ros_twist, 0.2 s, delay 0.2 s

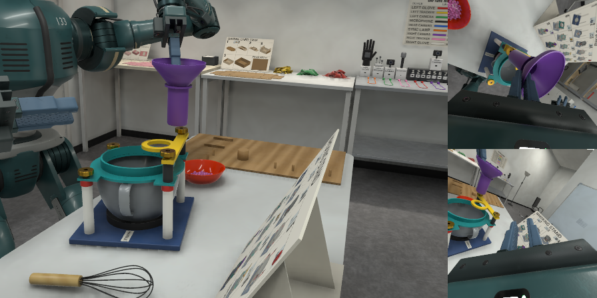R 569 -218 307, 24 97 -1, 69 -16 71, 20. L 417 156 333, 40 -31 -86, 67 -53 51, 7. Base. Camera 1096 -540 439, -58 76 -29, 79 62 4

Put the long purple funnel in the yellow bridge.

right_twist: {linear: {x: 0.000, y: 0.000, z: 0.000}, angular: {x: 0.00, y: 0.00, z: 0.00}}
right_gripper: {position: 0.020}
left_twist: {linear: {x: 0.018, y: -0.079, z: -0.060}, angular: {x: 0.02, y: -0.01, z: -0.05}}
left_gripper: {position: 0.000}
cmd_vel: {linear: {x: 0.000, y: 0.000}, angular: {z: 0.00}}
